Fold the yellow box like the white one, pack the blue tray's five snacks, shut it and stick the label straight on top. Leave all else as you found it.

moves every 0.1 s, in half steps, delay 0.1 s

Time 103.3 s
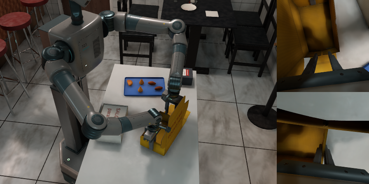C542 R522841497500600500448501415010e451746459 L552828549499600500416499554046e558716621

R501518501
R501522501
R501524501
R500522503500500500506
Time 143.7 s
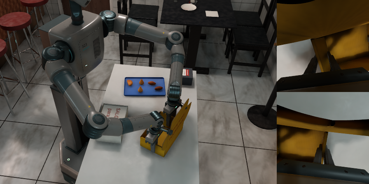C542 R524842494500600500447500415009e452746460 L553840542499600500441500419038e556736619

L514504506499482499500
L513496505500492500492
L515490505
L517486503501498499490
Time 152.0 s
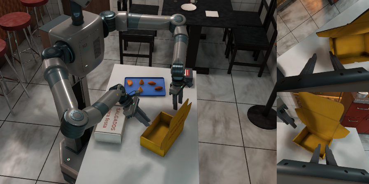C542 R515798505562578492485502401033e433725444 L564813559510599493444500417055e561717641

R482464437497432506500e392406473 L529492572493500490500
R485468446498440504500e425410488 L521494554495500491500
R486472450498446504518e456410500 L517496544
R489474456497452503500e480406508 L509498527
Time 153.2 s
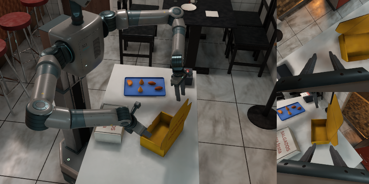C542 R511782479535584541576500435060e405705437 L570812573517598488444499417055e560715661

R588418503499472501500e607482523
R614414527497486500500e625470533
R619422544e626466540
R609432546e615468543
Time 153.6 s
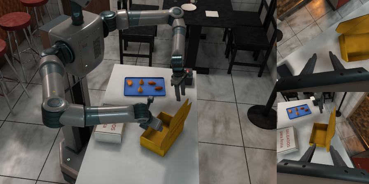C542 R525770480529585545584500445060e419703440 L570812573517598488444500417055e560715661

R577454535
R539474518
R511490506
hold
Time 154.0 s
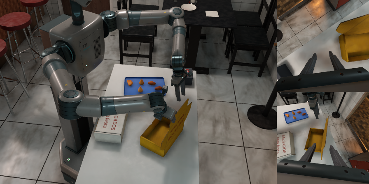C542 R538763486529585544584500445060e434698446 L570812574517598488444499417055e560715661

hold
hold
hold
hold
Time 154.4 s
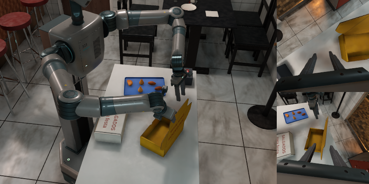C542 R538763485529585544583500445060e433698445 L570812573517598488444499417055e560715661

L500498503
hold
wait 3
R499498501
R500498500 L500500500 B499499501
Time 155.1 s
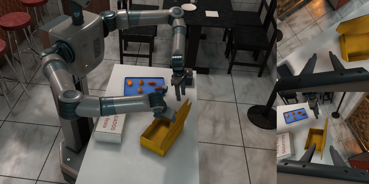C542 R538763486529585544583500445060e433698445 L571812574517598488444499417055e560715662

L504500499 B498497502
R500498500500502500500 L506498497500502500500 B497496503
R501496499 L507496496 B497495504
R503498497 L509496495 B496494505
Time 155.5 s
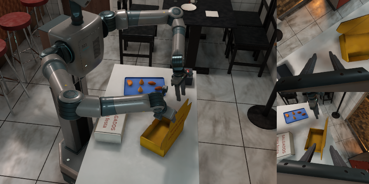C542 R538763486529585544583500445060e433698445 L570812574517598488445499417055e558715662

R506498497500502500500 L513498496500502500500 B496493506
R506500497500504500500 L514500495500504500500 B495492506
R506498497 L516498493 B495491506
R506498497500504500500 L517498492500504500500 B494490507
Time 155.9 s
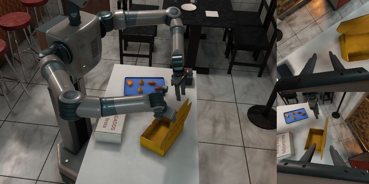C542 R538763486529585544583500445060e434698444 L570812574517598488444499417055e554716662

R506496497500504500500 L519496491501504499500 B494489508
R507498496500504500500 L521498491501504499500 B493489509
R510498496500504500500 L523498489500504500500 B493488510
R510498496500504500500 L524498491499504499500 B492487510
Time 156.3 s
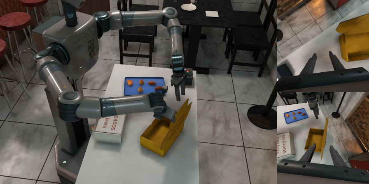C542 R538763486529585544584500445060e434698443 L570812574517598489445500417055e548716661

R510498496500506500500 L526498489499506499500 B492486510
R509498495 L526498489 B492486510
R510498493499506499500 L527496488500506500500 B492486511
R513498493499506499500 L530498488500506500500 B491485512
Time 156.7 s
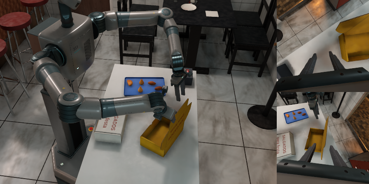C542 R538763485529585544584500445060e434698441 L570812574517598488445500417055e541716660

R514498495500506500500 L530498488500506500500 B490485512
R511496495500506500500 L530498488500506500500 B491485512
R511498495501506499500 L529498487500506500500 B491485512
R511498495501506499500 L532498487500506500500e505502470 B491484512
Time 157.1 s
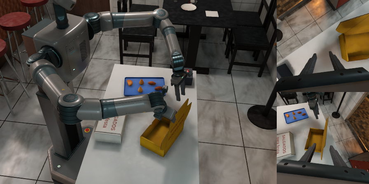C542 R538763486529585544583500445060e434699440 L570812574517598488444499417055e533717658

R513500493500506500500 L532500487 B490484512
R511498495500506500500 L530496485500506497500 B491484512
R511498495499506499500 L527498488 B491485512
R511498495500506500500 L530498488499506499500 B491485511
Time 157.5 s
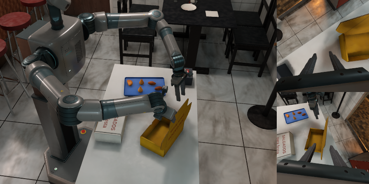C542 R538763486529585544583500445060e435698438 L570812574517598488444500417055e525717655

R511498495500506500500 L530498488500506500500 B491485511
R511498495500506500500 L530496488500506500500 B491485511
R511498495 L527496488500506500500 B492486511
R511498495500504500500 L526498489 B492487510
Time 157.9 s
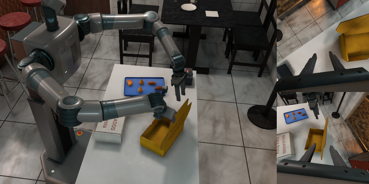C542 R538763485529585544583500445060e435699437 L570812574517598488444500417055e520718653

R510498496500504500500 L524498491499504499500 B492487510
R509498497500506500500e510496510 L524500491499504499500 B492488510
R507496496 L523496492499504499500e505508473 B493489509
R507496496499504499500 L519496491500504500500e504502472 B494490508
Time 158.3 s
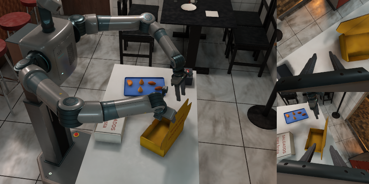C542 R538763486529585545583501445060e435699436 L570812574517598488444499417055e513720650

R509498497499504499500 L520496492501504499500 B494490507
R509498497 L517498492501504499500 B495491507
R506498497500504500500 L514500495 B495492506
R503498497 L511498495500502500500 B496493506
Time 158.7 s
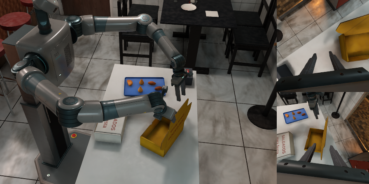C542 R538763485529585544583500445060e435698435 L571812574517598488444500417055e508720646

R503498500 L510498496 B496494505
R501498499500502500500 L509496497500502500500 B497495504
R501498499 L506498497 B498496503
L504498499 B499497502
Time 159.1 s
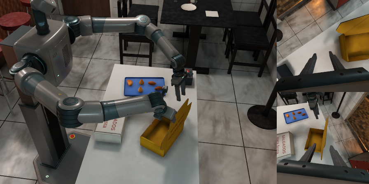C542 R538763485529585544583500445060e435698434 L571812574517598488444500417055e505721644

hold
R499498501 L500498500
hold
hold
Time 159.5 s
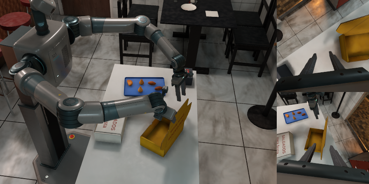C542 R538763485529585544583500445060e435698434 L571812574517598488444500417055e505721643

hold
hold
L475498526
L450500555
L422502590
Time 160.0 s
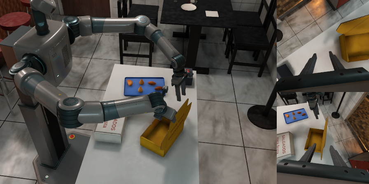C542 R538763485529585544583500445060e436698434 L569812575517598489444500417055e504720648

L406502608e465488624
L396504617e455486630
L393504620e445486631
L393504620e437490628
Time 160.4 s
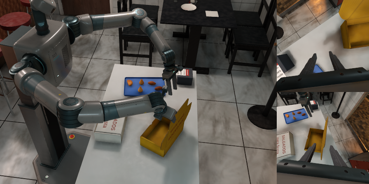C542 R538763486529585544583500445060e435698434 L554813593518598488444500417055e497717671

L393504620501500501504
L393504620
L392506621
L393506620
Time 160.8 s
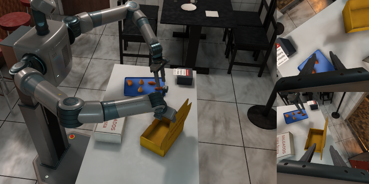C542 R538763485529585544583500445060e436698434 L536814614518598489444500417059e483717693

L392506619
L395516616e395506596
L401528610e396508585
L417546592e415510564
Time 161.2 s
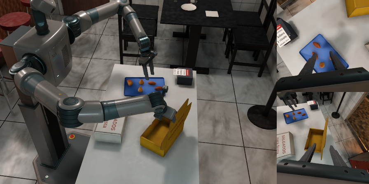C542 R538763486529585544583500445060e436698435 L518816634518598489444500417059e464718712

L434554570e441514539
L461544540e471510519
Le493504504
hold
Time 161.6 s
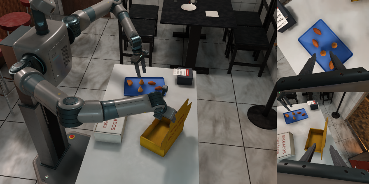C542 R538763486529585544583500445060e436698435 L508824646517598488444500417059e455720717

hold
hold
hold
hold
L497496497
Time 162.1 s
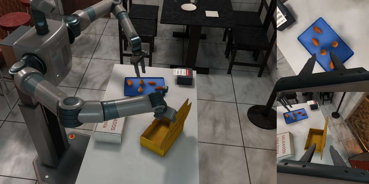C542 R538763486529585544583500445060e436698435 L508825646517598489444500417059e455720717

hold
hold
hold
hold
L499518499
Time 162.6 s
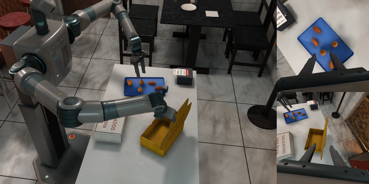C542 R538763486529585544583500445060e436698435 L508825646517598489444500417059e455720717

L500540497
L500566497
L500576497499500499500
L499572499
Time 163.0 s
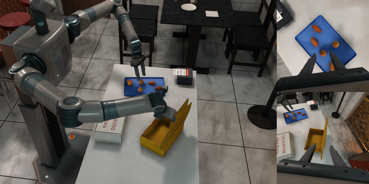C542 R538763486529585544583500445060e436698435 L508832645517598489444500417059e458721716

L496558498
L496540498
L497526500
L499514499
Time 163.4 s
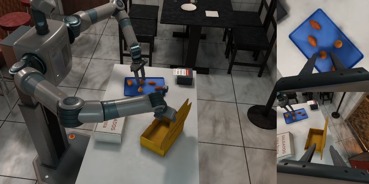C542 R538763486529585544583500445060e436698435 L508843645517598488445500417059e462726712

hold
hold
L497498500500500500480
hold
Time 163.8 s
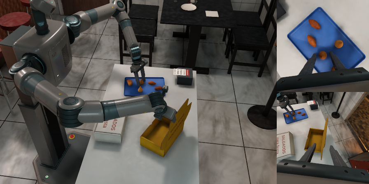C542 R538763486529585544583500445060e436698435 L508844645518598488445500417045e462726712

hold
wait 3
L499496499500500500497
hold
L499496499500500500497
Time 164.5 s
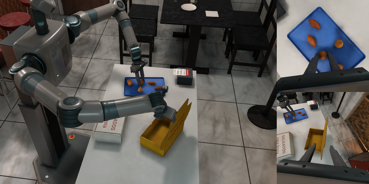C542 R538763486529585544583500445060e436698435 L508844645517598488444500417036e462726712

hold
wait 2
L497478500
L496444498
L499400496e474466522
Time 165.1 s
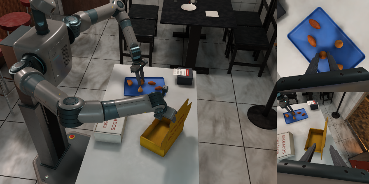C542 R539763486529585544583500445060e436698435 L508842645517598488445500417034e461725713

L499364490e468458525
L507358463e491462508
L516380421e539472474
L530418381e594480431
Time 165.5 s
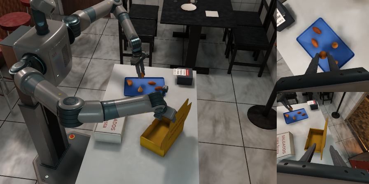C542 R538763486529585544583500445060e436698435 L509821643518598488445500417034e458718716

L540454353
L544476340
L540488336
L536492334500500500500e620498356
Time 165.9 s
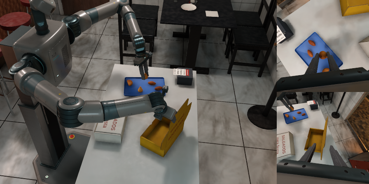C542 R539763485529585544583500445060e436698435 L515813622517598488445500417034e473717703

L534494335
L534496333
L534498333
L533500334e570510341
